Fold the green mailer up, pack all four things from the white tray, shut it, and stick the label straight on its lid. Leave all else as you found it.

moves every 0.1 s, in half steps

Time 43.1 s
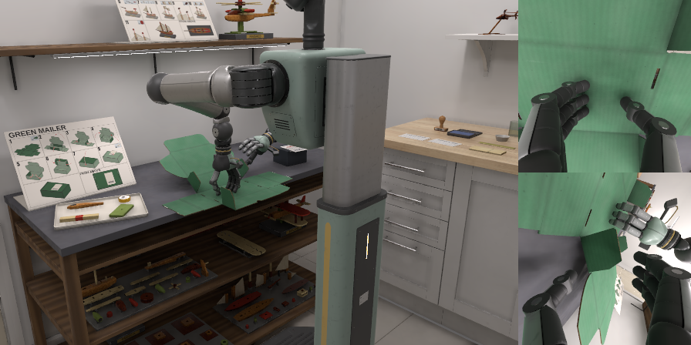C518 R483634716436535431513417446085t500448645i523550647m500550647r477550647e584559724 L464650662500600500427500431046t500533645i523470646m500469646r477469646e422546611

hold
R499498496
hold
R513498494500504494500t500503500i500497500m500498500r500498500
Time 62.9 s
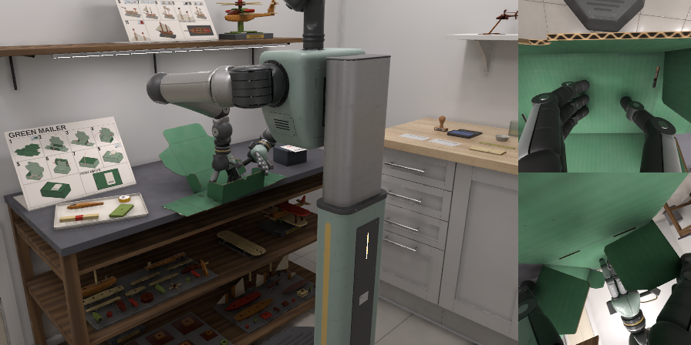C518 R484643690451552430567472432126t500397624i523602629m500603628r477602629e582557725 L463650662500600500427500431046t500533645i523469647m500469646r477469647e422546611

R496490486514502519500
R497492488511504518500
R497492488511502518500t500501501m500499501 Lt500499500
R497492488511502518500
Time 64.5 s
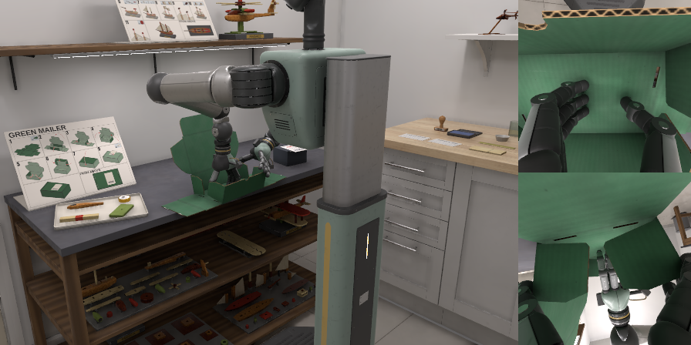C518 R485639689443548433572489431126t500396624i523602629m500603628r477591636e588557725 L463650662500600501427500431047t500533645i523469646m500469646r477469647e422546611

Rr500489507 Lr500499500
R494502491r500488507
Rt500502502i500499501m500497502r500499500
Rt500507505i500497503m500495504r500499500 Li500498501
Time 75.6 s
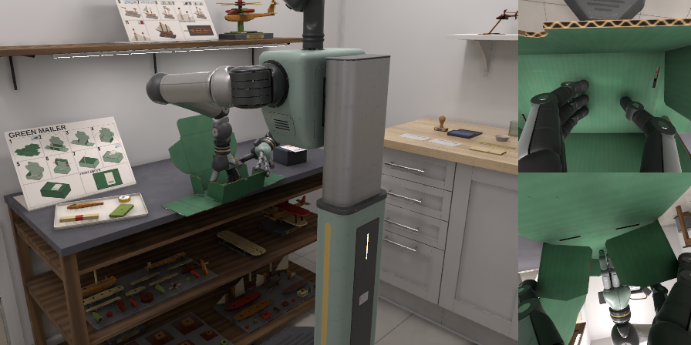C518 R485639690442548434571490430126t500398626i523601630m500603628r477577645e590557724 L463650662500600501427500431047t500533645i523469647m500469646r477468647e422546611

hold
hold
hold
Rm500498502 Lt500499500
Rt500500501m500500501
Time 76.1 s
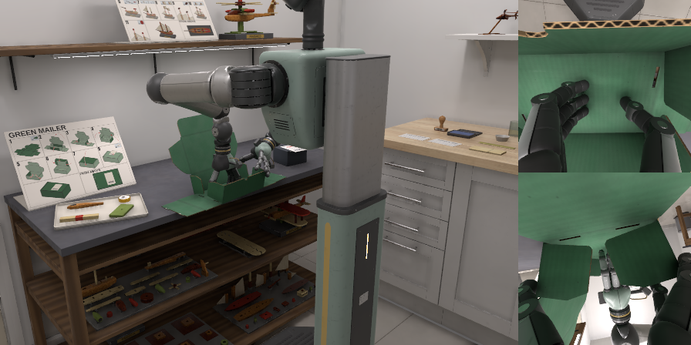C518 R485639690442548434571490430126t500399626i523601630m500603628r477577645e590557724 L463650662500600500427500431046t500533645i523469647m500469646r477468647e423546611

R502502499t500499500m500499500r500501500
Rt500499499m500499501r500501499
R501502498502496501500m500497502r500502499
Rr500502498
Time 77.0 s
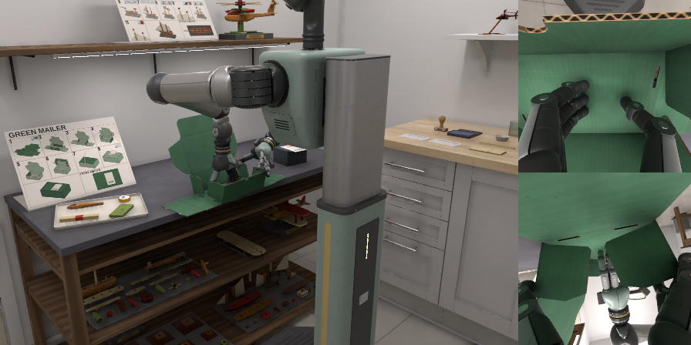C518 R486639690443549434571489431126t500397624i523601630m500604628r477581642e589556724 L463650662500600500427500431047t500533645i523469646m500469646r477468647e423546611

Ri500492504m500488507r500497502
Ri500489506m500485509r500494503
Rt500502502i500502498m500500499r500498501
Rt500508506i500504498m500503498r500495502
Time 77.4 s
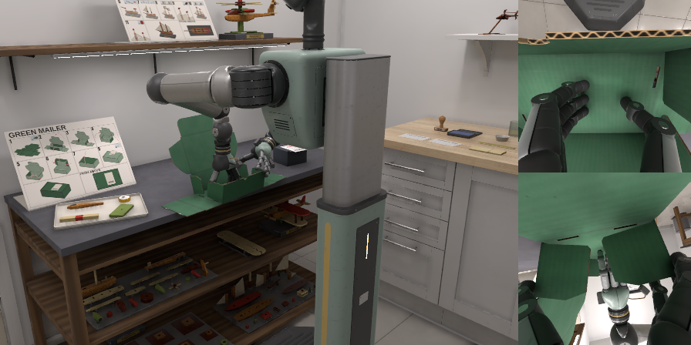C518 R486639690443549434571489431126t500397625i523595633m500598631r477577645e589556724 L463650662500600500427500431047t500533645i523469646m500469646r477468647e423546611

R498504499t500513510i500500501m500502500r500493503
Rt500514511i500496504m500497503r500492503
Rt500513509i500493505m500490507r500492503
Rt500510507i500492505m500487509r500494502
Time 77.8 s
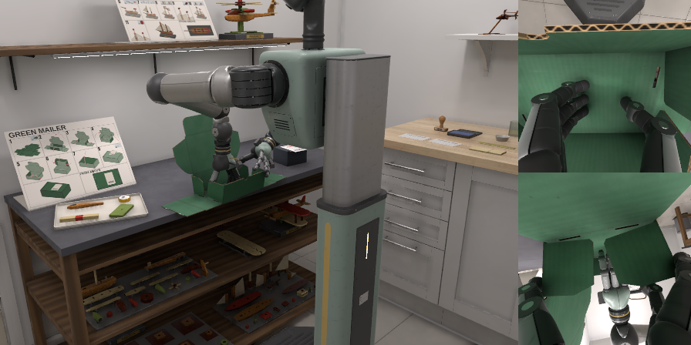C518 R486639690443549434571490430126t500407632i523595634m500600630r477569648e590556724 L463650662500600500427500431047t500533645i523469646m500469646r477468647e423546611

Ri500490505m500487509r500495502
Rm500488507r500496501 Li500500501
Rt500506504i500493504m500489507r500497501
Rt500507505i500493504m500488507r500496501
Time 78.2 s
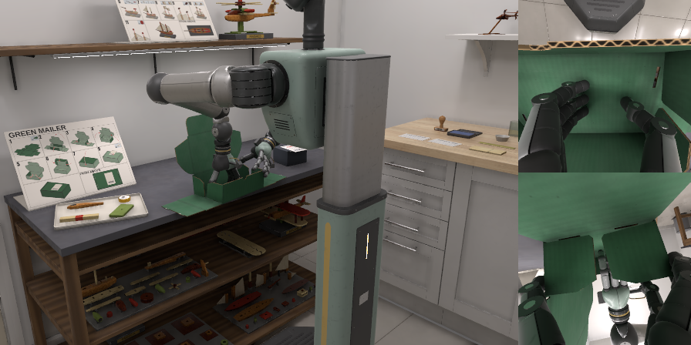C518 R486639690443549434571489431126t500409634i523590636m500595633r477564650e590556724 L463650662500600501427500431047t500533645i523469647m500469646r477468647e422546611

Ri500493504
Ri500493503r500497500
Rt500506504i500492504m500489506r500497500
Rm500489506
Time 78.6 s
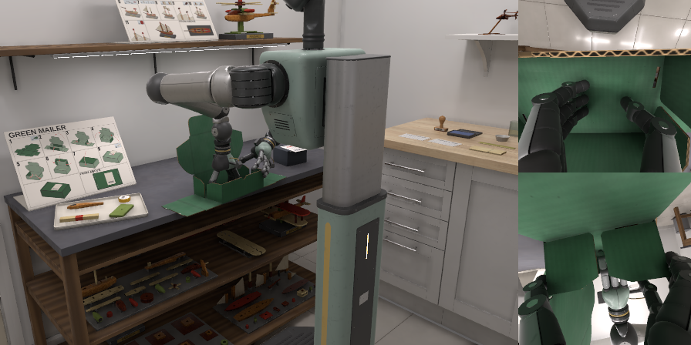C518 R486639690443549434572489431126t500412636i523586638m500591636r477560650e589556725 L463650662500600501427501431047t500533645i523469647m500469646r477468647e422546611

Rt500506503i500492504m500489505r500498499
Rt500506504i500493504m500491505 Lt500498500i500499500
Ri500493503
Rt500505503i500494503r500499500 Lt500498501
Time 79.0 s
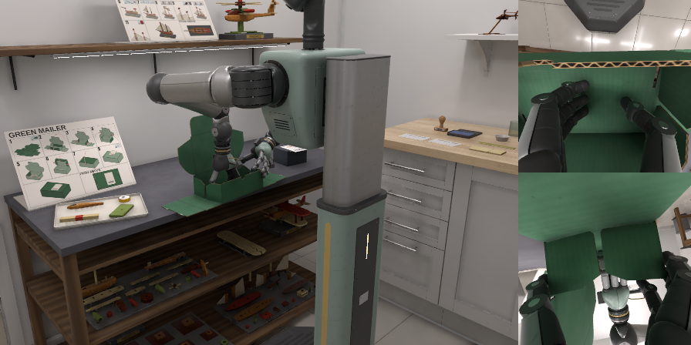C518 R486639690443549434572490431126t500414638i523583640m500586638r477558649e590556724 L463650662500600500427500431047t500533645i523469646m500469646r477468647e422546611

Rt500506503i500492504m500493504r500498500 Lt500498501
Rm500492505
hold
Rt500505503i500492505
Ri500491504m500491504r500499500
Rm500491505
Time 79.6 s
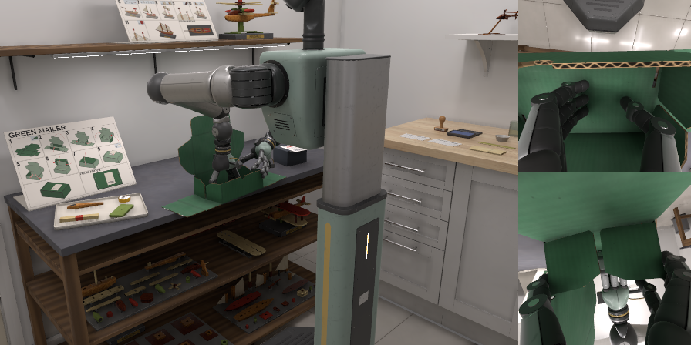C518 R486639690443549434572490431126t500414638i523582641m500585639r477556649e589556725 L463650662500600500427500431047t500533645i523469646m500469646r477468647e423546611

Rt500507504i500489505m500490505r500498500 Li500499501
hold
hold
Rt500508504i500489505m500490505 Lt500498500
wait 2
L502494493t500501500i500496500m500498500r500498500
Ri500488505 L502476493t500502500
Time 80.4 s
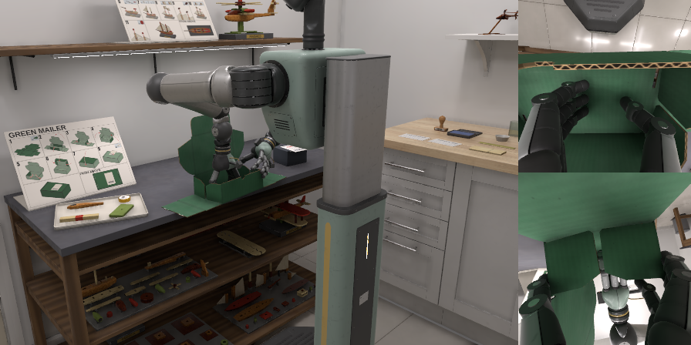C518 R486639690443549433572490431126t500414638i523582641m500585639r477555649e589556725 L463649662500600500427500431046t500532645i523468647m500468646r477468646e422546610

L499450496
L495430497502496499500i500499500
L486414494500490500500t500502500i500501500e490430486
L476408488500484500500i500501500e495402483
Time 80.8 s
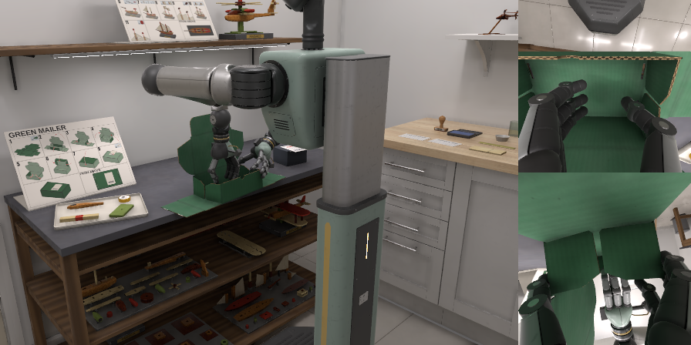C518 R486639690443549433572490431126t500414638i523581642m500585639r477555649e589556725 L462635661501600501430501429050t500534645i523466647m500467646r477467646e420536607

L474426480501488498500e489414468
L472454466505494495500t500498500i500502500m500501500r500502500e478456448
L464474445513498488500i500501500r500501500e452488401
L459484424521498480500t500492499i500504500m500503500r500503500e439508351
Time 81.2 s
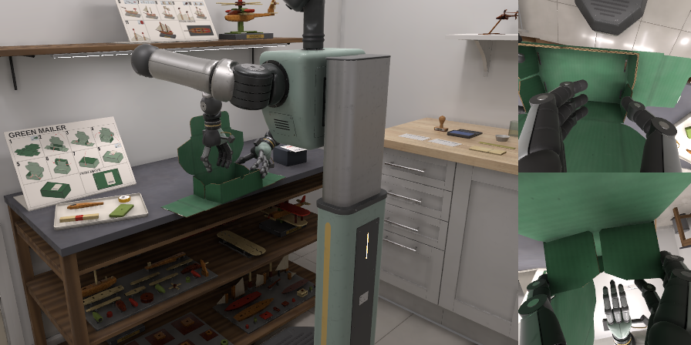C518 R486639690444548433572490432126t500414638i523581642m500584639r477555649e589556725 L456623655505600506434508425049t500534645i523467647m500467646r477468646e414524594

L458490414526500474500t500499500i500501500m500500501r500501500e444518316
L462494415530500473500i500502500m500501500e465532304
L463496417530500473500t500502500e488542298
L461502417529500476500
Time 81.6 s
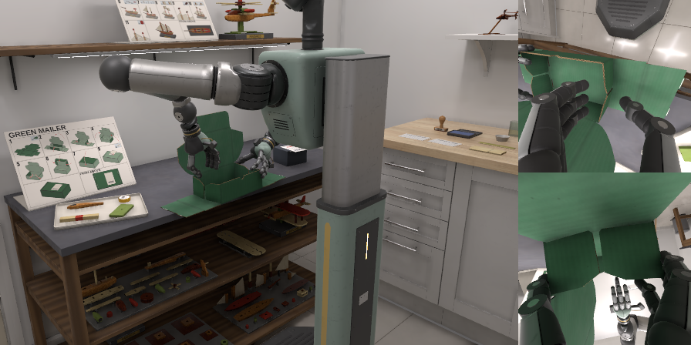C518 R485639690444549433572490431126t500414638i523581642m500584639r477555649e589556724 L448622637524593528439536430046t500532645i523469647m500468647r477469647e406530552

L461514417529500476500t500504500i500497500m500497500r500497500
L461528419527500476500t500507500i500493500m500493500r500493500
L462540423525500477500t500510500i500490500m500490500r500490500
L464552423525500477500t500512500i500488500m500489500r500488500
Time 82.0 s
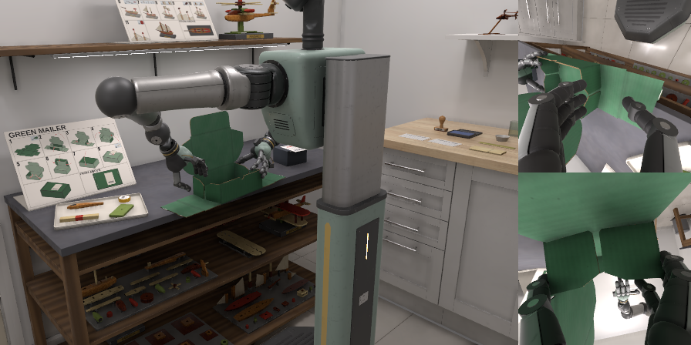C518 R485639690443549433572490431126t500414638i523581642m500584640r477555649e589556725 L440627620540580546448561440057t500537645i523464647m500463646r477463647e416540517

L474542443519500485500t500513500i500488500m500488500r500488500
L489518474509500494500t500513500i500488500m500488500r500488500
Lt500509500r500492500
hold
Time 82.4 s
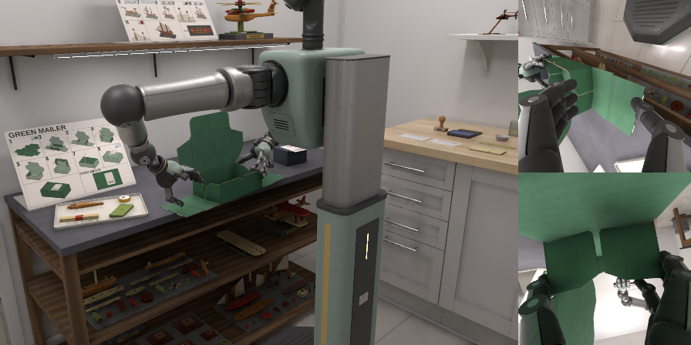C518 R485639690444549433572490431126t500414638i523581642m500584640r477555649e589556725 L436632612545572553453570446083t500551645i523450647m500450647r477450647e421542510

hold
hold
L488510487503500497500
L477524475510502491500
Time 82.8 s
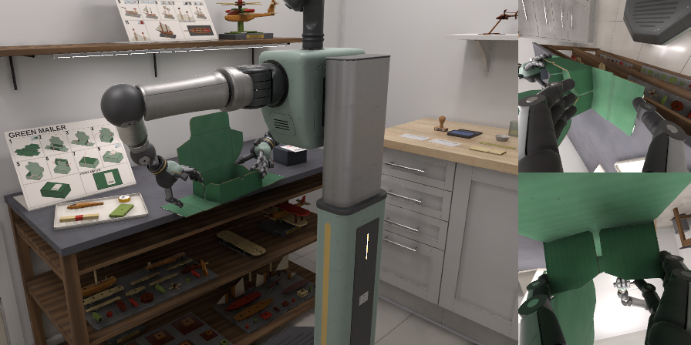C518 R485639690444549433572490431126t500414638i523581642m500584640r477555649e589556725 L435633611546571553453570446087t500553645i523449647m500449647r477449647e421542510

L473548470521502480500
L477566475531500471500
L494550491530500473500
Rt500509505m500490505r500499500 L516522512522500482500
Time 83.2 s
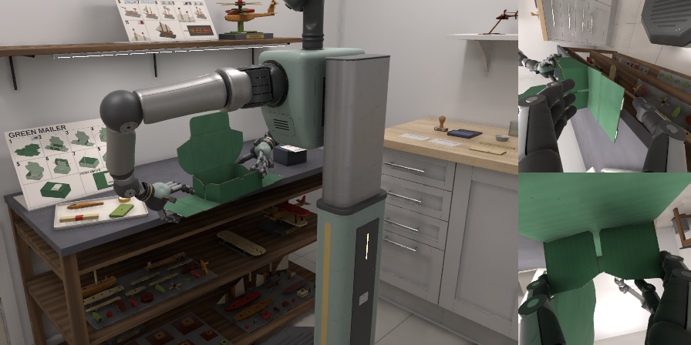C518 R485639690444549433572490431126t500414638i523581642m500584640r477555649e589556725 L431644607558550564467586462087t500553645i523449647m500448647r477449647e418547515

L534504532515498488500
L541494543e495520514
L533472537493498512500
L523448525479498531500
